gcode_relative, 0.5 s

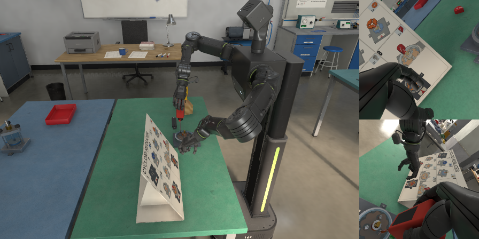R 411 -42 223, 5 -2 -100, 25 97 0, 36, tips 13 9 105, 19 57 105, 3 58 105, -10 57 102, -23 54 92. L 396 185 89, 0 0 -100, -98 19 0, 42, tips 12 -12 104, 20 -67 105, 5 -67 105, -8 -34 55, -18 -33 50. Base. Camera 520 1141 854, -7 -86 -51, -100 8 0

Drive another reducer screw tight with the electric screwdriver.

T1 G91 G1 X0.0 Y0.4 Z-0.9 A0.0 B0.0 C0.0 S20.8
